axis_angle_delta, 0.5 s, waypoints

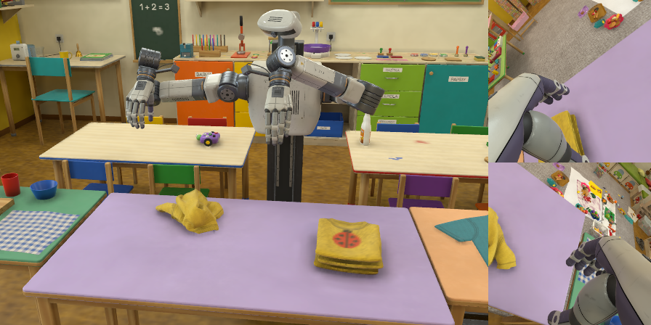R 418 -462 290, 0 0 -100, 99 -10 0, 68, tips 15 7 125, 21 88 126, 4 91 125, -12 88 122, -27 89 109. L 625 -7 326, 0 0 -100, -100 0 0, 96, tips 15 12 123, 21 -106 124, 4 -106 125, -13 -107 122, -28 -104 102. Camera 1933 89 752, -92 -13 -37, -13 99 -1

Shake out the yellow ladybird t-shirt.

right position: 4.8 4.2 -4.1; rotation: -0.04 -0.02 -1.00 9.3; gripper: 5.7; thumb: 0.0 1.0 0.0; index: 0.0 -0.5 0.0; middle: 0.0 -0.5 0.0; ring: 0.0 -0.1 0.0; little: 0.0 0.0 0.0
left position: 0.0 0.0 0.0
